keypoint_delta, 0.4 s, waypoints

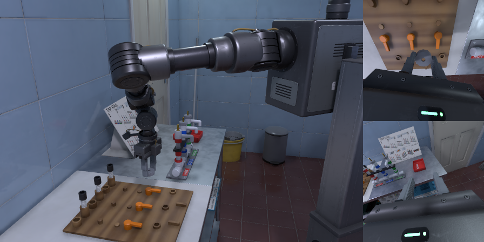R 472 388 1532, -86 34 37, 39 0 92, 48. L -125 530 957, -1 100 0, 50 0 87, 39. Camera 682, 0 33 94, 100 1 0

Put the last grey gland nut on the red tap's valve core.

R500499500 L532420578463499495539499501
